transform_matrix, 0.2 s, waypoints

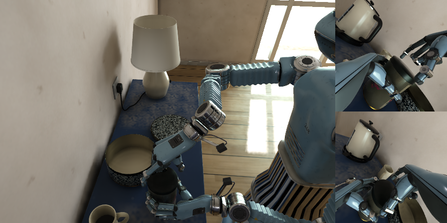R 573 168 157, 0 0 -100, 87 49 0, 71, tips 16 25 127, 16 155 127, 7 69 81, -9 63 70, -21 60 62. L 569 170 84, 61 -78 -10, -79 -62 -1, 97, tips 16 -33 129, 25 -146 128, 7 -146 127, -11 -146 122, -28 -143 107. Camera 543 591 776, 4 -77 -64, -100 -7 2
right matrix: -0.489 0.872 -0.004 0.573 0.872 0.489 -0.002 0.168 0.000 -0.005 -1.000 0.157; gripper: 0.071; thumb: 0.016 0.025 0.127; index: 0.016 0.155 0.127; middle: 0.007 0.069 0.081; ring: -0.009 0.063 0.070; little: -0.021 0.060 0.062
left matrix: 0.059 -0.788 0.612 0.569 -0.085 -0.615 -0.784 0.170 0.995 -0.005 -0.103 0.084; gripper: 0.097; thumb: 0.016 -0.033 0.129; index: 0.025 -0.146 0.128; middle: 0.007 -0.146 0.127; ring: -0.011 -0.146 0.122; little: -0.028 -0.143 0.107

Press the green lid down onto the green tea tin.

right matrix: -0.489 0.872 0.008 0.559 0.872 0.489 0.004 0.159 -0.001 0.009 -1.000 0.169; thumb: 0.016 0.022 0.125; middle: 0.007 0.069 0.080; ring: -0.009 0.063 0.071; little: -0.020 0.060 0.062
left matrix: 0.061 -0.788 0.612 0.570 -0.084 -0.615 -0.784 0.169 0.995 -0.004 -0.104 0.084; gripper: 0.083; thumb: 0.016 -0.037 0.130; index: 0.025 -0.141 0.129; middle: 0.006 -0.143 0.127; ring: -0.011 -0.144 0.123
